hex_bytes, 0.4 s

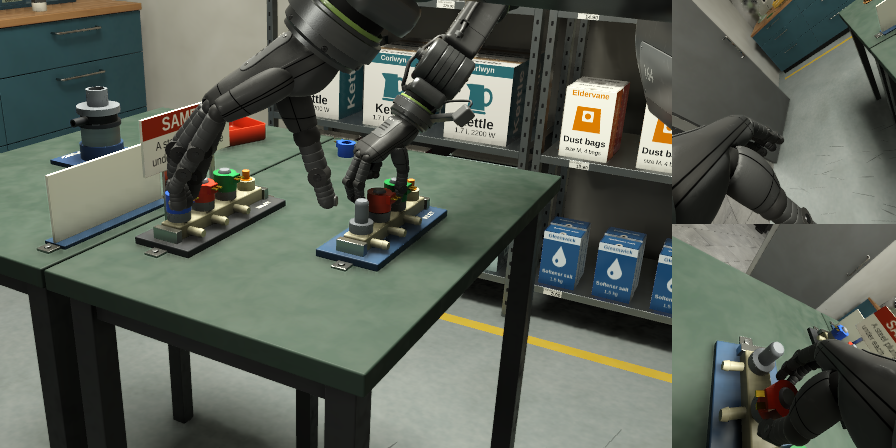R 68 381 1045, 0 100 0, -93 0 -37, 42, tips 13 11 105, 20 67 105, 5 66 105, -8 34 55, -18 33 49. L -53 186 522, 0 100 0, 100 0 -8, 81, tips 13 10 103, 18 -89 104, 3 -90 105, -11 -90 102, -24 -88 86. Base. Camera 447, 1 37 93, 100 -2 0

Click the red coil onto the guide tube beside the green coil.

7F97F26CC8008008007A48008008008008008008008008008008008007FE7FF80F800800800800800800000800800800800800800800800800800800800800800800800800800
